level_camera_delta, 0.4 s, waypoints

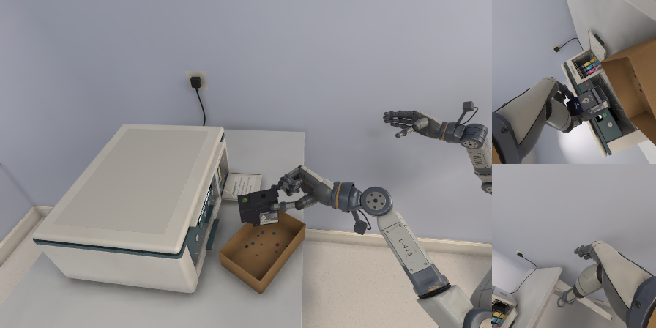R 457 580 833, -98 19 5, 4 -2 100, 96, tips 15 -12 123, 21 106 124, 4 106 125, -13 107 122, -28 104 102. L 31 518 469, -97 20 -16, 16 0 -99, 18, tips 16 -25 124, 15 -70 125, 7 -45 63, -10 -42 56, -22 -42 51. Camera 1448, -4 65 76, 100 7 0

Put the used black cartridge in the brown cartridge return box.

R500500500 L505501475501496499485t503466486i506537484m500501501r500500500l501501500
